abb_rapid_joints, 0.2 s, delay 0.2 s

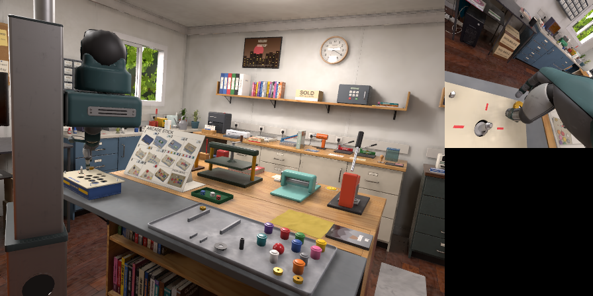R joints -81 76 77 -10 0, 147 639 78, 0 0 -100, 16 99 0, 17, tips 16 24 125, 15 69 125, 7 43 74. Torso joints 860. Base. Camera -138 -836 452, 58 80 -16, 82 -57 9
MoveAbsJ [-80.9,76.3,77.1,-10.3,0.0], vmax, fine, tool0;
g_MoveTo 17.3;
Set_thumb [15.9,23.8,124.7];
Set_index [15.0,69.2,125.1];
Set_middle [6.6,43.1,73.9];
Set_torso [860.4];
Set_base [0.0,0.0,0.0];

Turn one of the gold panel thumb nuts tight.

MoveAbsJ [-78.8,74.8,81.6,-13.7,-0.2], vmax, fine, tool0;
g_MoveTo 16.2;
Set_thumb [15.2,24.5,124.2];
Set_index [15.3,68.6,125.2];
Set_middle [6.6,43.5,73.6];
